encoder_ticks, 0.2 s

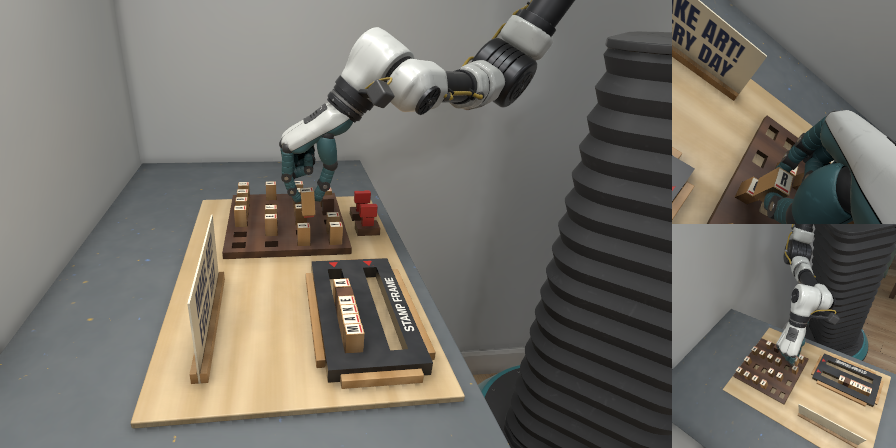R joints 9 24 88 -3 -71 47, 471 -452 107, 0 0 -100, 71 -70 0, 7, tips 15 31 124, 16 61 125, 7 44 64, -10 41 57, -22 41 51. Torso joints 448. Base. Camera 968 -14 387, -71 -54 -45, -62 79 3
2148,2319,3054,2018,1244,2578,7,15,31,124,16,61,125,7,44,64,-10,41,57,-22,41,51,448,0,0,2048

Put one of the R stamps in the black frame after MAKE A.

2197,2241,3024,1945,1229,2562,0,16,41,121,17,52,122,7,45,63,-10,43,56,-21,41,51,448,0,0,2048
